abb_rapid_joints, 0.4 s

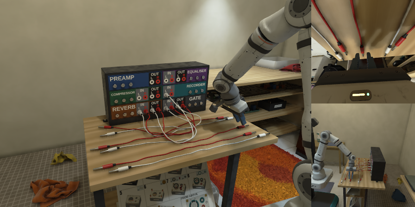R joints -2 12 123 -43 51 119, 504 -102 39, 5 -53 -85, 100 7 1, 22. Torso joints 300. Base. Camera -156 487 422, 90 -27 -35, -29 -96 -1
MoveAbsJ [-2.3,12.3,122.9,-43.4,50.7,118.6], vmax, fine, tool0;
g_MoveTo 21.6;
Set_torso [299.9];
Set_base [0.0,0.0,0.0];

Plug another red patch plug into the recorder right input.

MoveAbsJ [-2.1,14.5,123.9,-44.7,48.5,120.9], vmax, fine, tool0;
